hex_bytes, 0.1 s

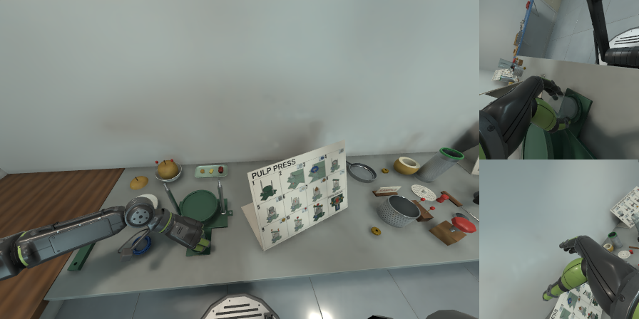R 422 9 147, -59 19 79, 79 -8 61, 96, tips 15 -12 123, 21 106 124, 4 106 125, -13 107 122, -28 104 102. L -148 577 217, 14 94 31, -90 -1 44, 46, tips 16 -15 124, 24 -76 125, 7 -77 125, -10 -43 56, -22 -41 51. Base. Camera 627, 0 68 73, 100 0 0

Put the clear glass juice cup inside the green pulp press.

80080080080080080000080080080080080080080080080080080080080080080080B7FF81C800800800AAA800800800800800800800800800800800800800800800800800800
